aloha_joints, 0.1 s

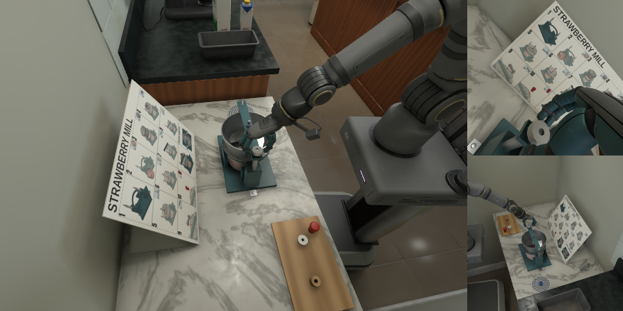R joints -15 11 -6 122 -9 11 12, 490 83 193, -1 0 -100, 99 11 -1, 34, tips 13 16 104, 20 62 105, 5 63 105. Torso joints 576. Base. Camera 566 455 666, -2 -60 -80, -100 0 3
[-0.269, 0.187, -0.096, 2.131, -0.149, 0.189, 0.212, 0.42, 0.013, 0.016, 0.104, 0.020, 0.062, 0.105, 0.005, 0.063, 0.105, 0.576, 0.000, 0.000, 0.000]

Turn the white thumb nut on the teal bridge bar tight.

[0.308, 0.232, 0.424, 2.093, 0.408, 0.246, -0.696, 0.42, 0.013, 0.016, 0.104, 0.020, 0.062, 0.105, 0.005, 0.064, 0.105, 0.576, 0.000, 0.000, 0.000]
